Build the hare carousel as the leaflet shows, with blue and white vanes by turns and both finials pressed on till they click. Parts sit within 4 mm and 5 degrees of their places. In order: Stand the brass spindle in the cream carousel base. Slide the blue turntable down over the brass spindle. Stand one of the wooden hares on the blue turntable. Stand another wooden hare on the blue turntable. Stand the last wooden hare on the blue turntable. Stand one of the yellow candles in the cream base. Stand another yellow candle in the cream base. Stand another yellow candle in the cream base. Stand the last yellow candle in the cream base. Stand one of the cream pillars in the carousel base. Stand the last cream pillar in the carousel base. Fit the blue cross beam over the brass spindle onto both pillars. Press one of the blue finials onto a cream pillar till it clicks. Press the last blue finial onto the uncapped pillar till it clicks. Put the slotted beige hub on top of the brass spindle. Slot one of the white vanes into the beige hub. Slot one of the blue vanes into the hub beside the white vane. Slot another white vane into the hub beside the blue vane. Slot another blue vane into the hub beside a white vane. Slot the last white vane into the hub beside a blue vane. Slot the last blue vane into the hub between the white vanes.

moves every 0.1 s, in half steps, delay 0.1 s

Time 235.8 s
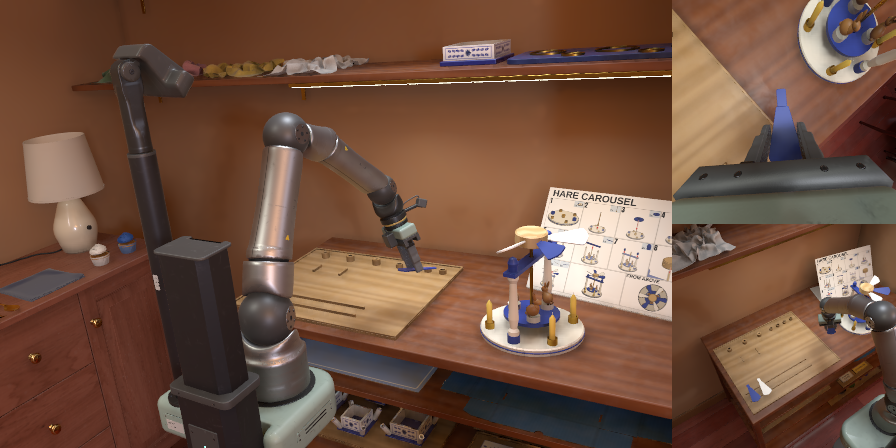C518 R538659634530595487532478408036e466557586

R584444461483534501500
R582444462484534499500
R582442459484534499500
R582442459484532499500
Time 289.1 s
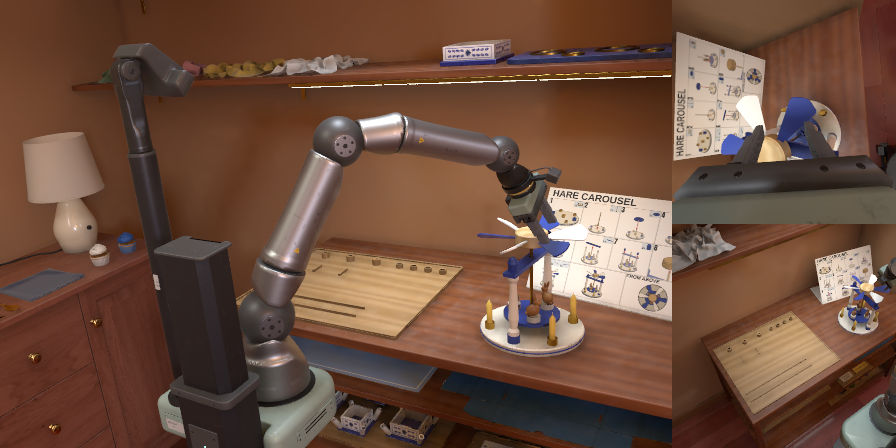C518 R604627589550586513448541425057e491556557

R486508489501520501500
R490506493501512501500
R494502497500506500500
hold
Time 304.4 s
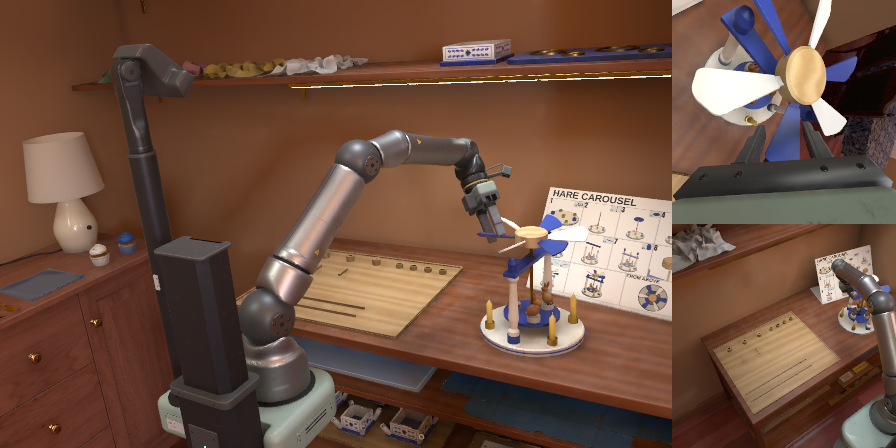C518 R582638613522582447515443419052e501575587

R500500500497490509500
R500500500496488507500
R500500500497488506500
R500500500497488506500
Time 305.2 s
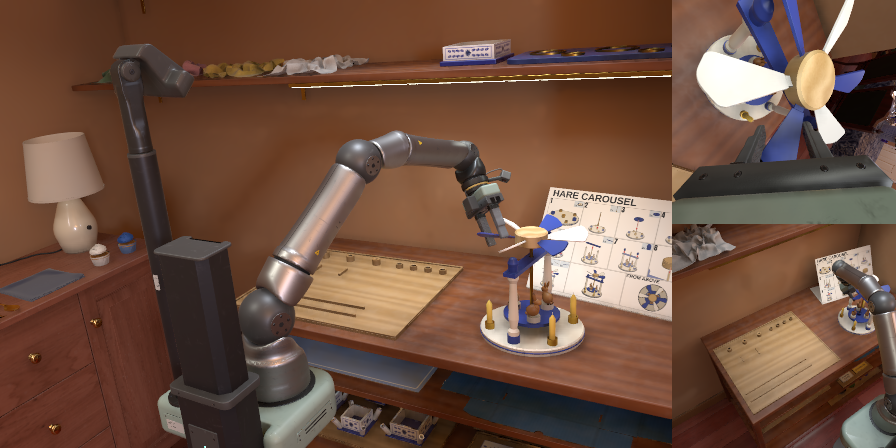C518 R582638613522581446532442425052e502575587

R500500500499498501500
R500500500499496501500
R500498500500496503500
R500498500502496504500
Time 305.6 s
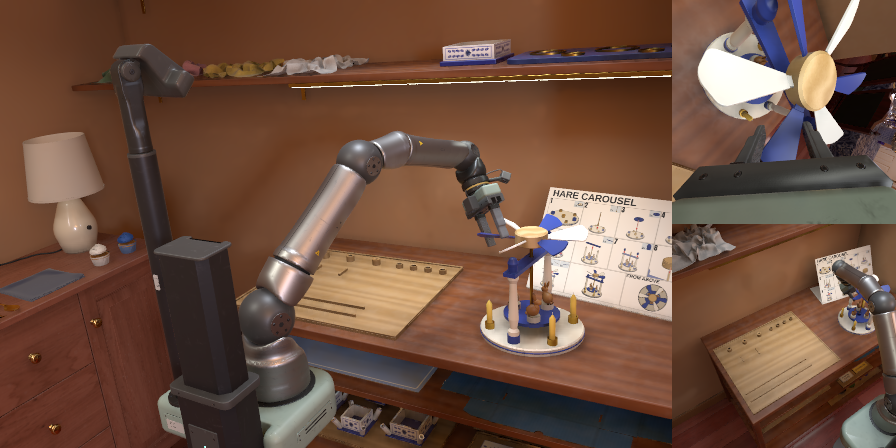C518 R583638613523581446535442426053e502575586

R501498501502496504500
R501498501502496504500
R500500500502496504500
hold
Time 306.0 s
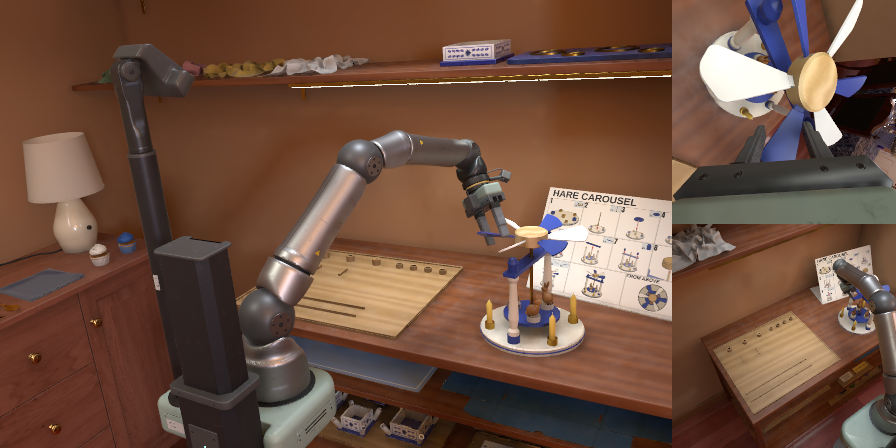C518 R583638613521583448539444427053e502574586

R500500500501500499500
R500500500501502499500
R500498500501504499500
R500500500501506499500
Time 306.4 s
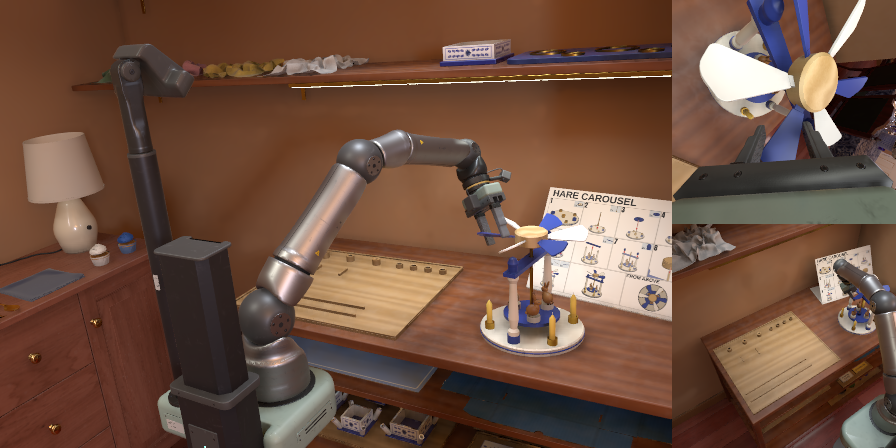C518 R583638613521583449538445426052e502574585

R500500500501506496500
R500500500501506496500
R500500500501508496500
R500500500503508494500
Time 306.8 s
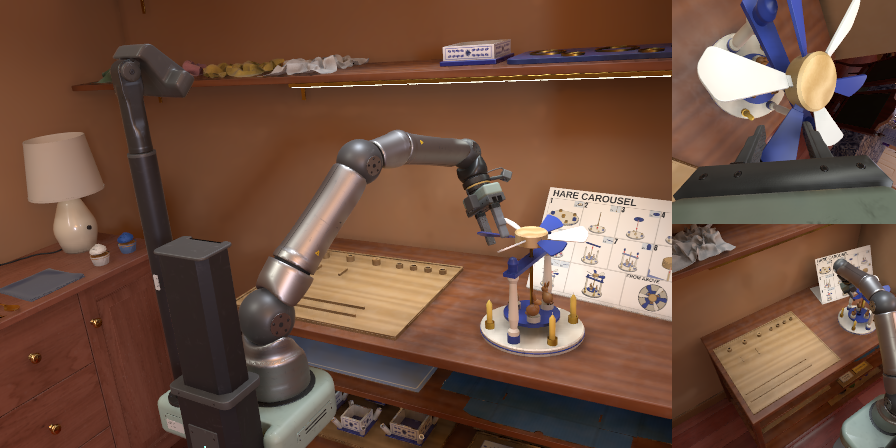C518 R583638613521583449533444424052e502574586

hold
R500500500501502499500
hold
R500500500
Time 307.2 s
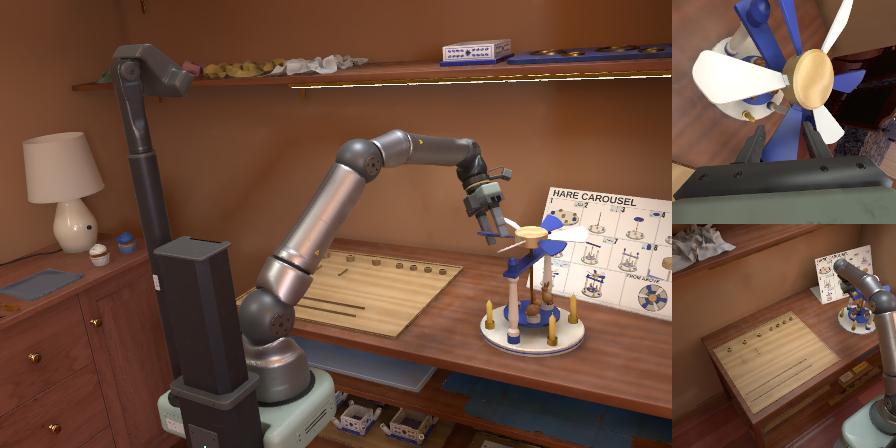C518 R583638613521583449529445422052e502574586

hold
hold
R497492506
R495482511
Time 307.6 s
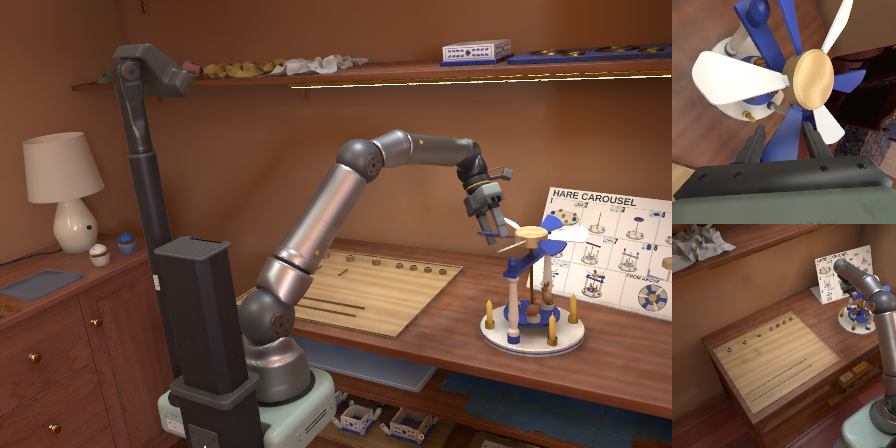C518 R583638613521583449529445422052e502574586

R494468519
R492458520500502500500
R493460516501502499500
R496468504
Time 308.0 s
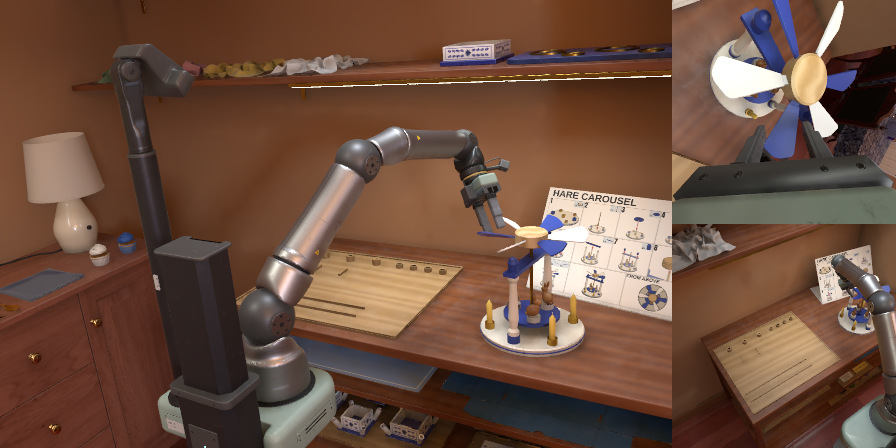C518 R581630617521583449528445422052e501574588

R495468490504500498500
R495464476508502497500
R488470448510502495500
R483482424510502495500
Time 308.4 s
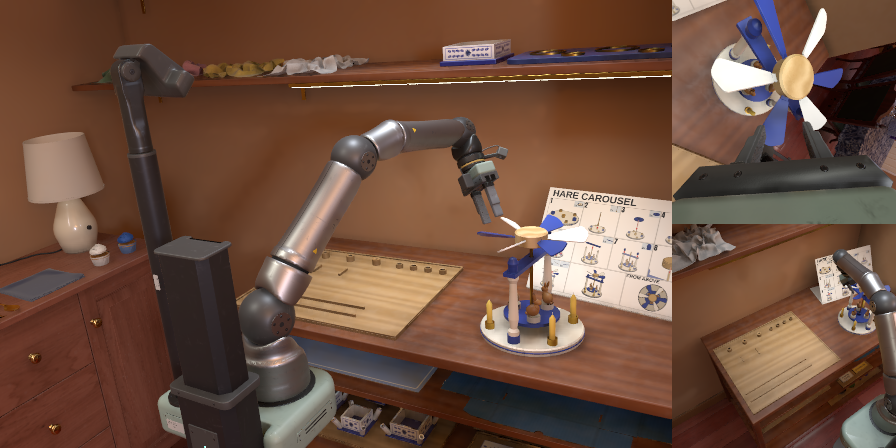C518 R580623614523585453527448419052e496567581

R479492409513504495500
R480504404513504495500
R478512403511502497500
R478514403510502495500
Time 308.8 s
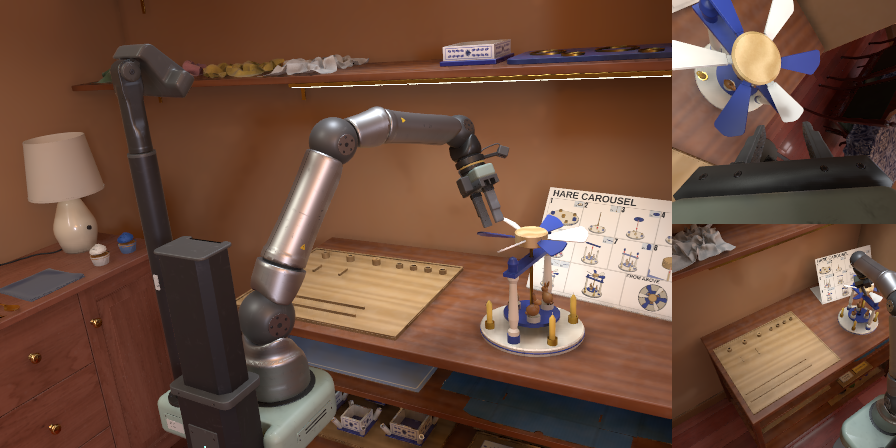C518 R576622594525588460523454414052e485555566

R478514403510504495500
R476516406511504497500
R473520406511502497500
R469522408510502495500
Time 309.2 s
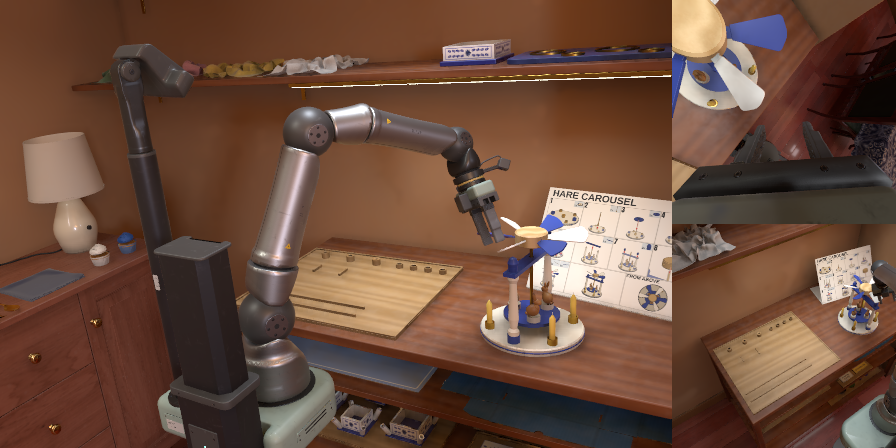C518 R571626572527590466520460410052e474549555

R466526413510504495500
R465528418508504497500
R465526432508502497500
R470522450507502498500
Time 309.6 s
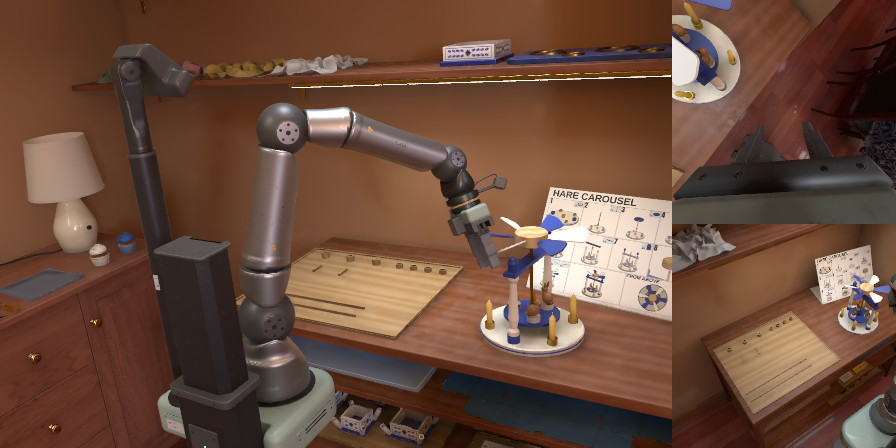C518 R563632554529591472517466407052e463546548

R479518467504502498500
R487512479503500500500
R491506489
R496502496
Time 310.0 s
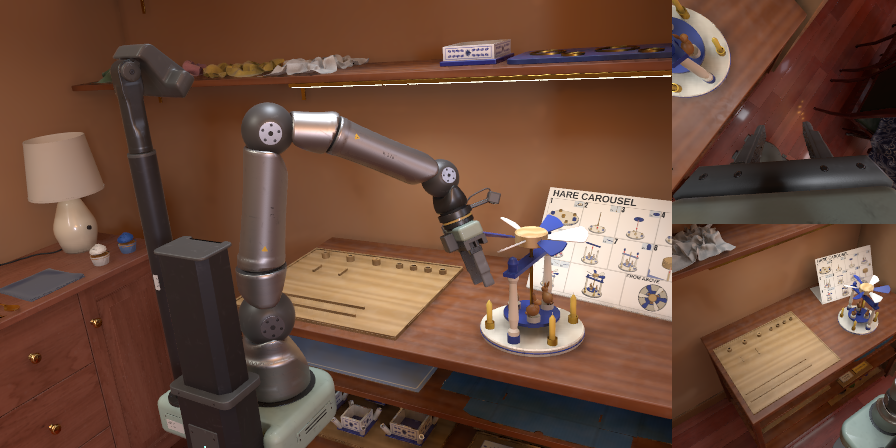C518 R559635547530592475516470406052e460545546

hold
R500500500
hold
hold
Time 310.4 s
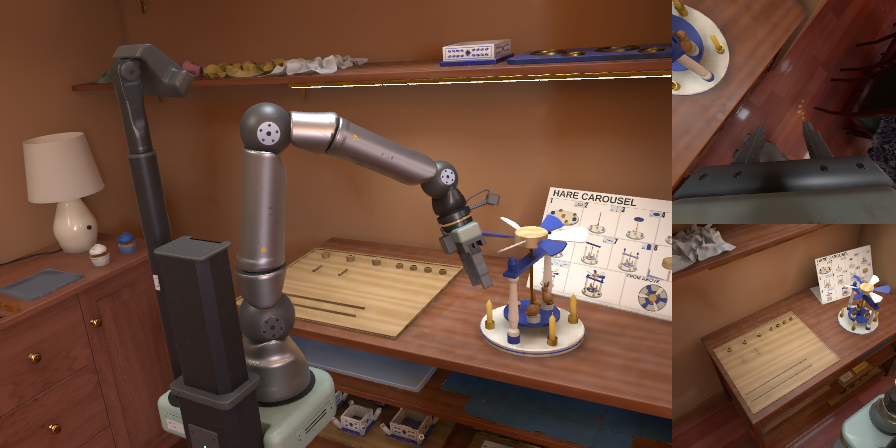C518 R558635547530592475516470406052e459545546

hold
hold
hold
hold
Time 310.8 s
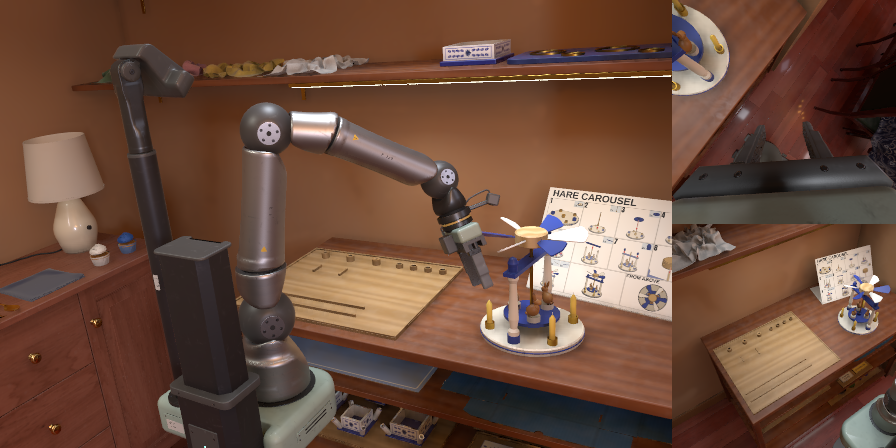C518 R558635547530592475516470406052e459545546

done
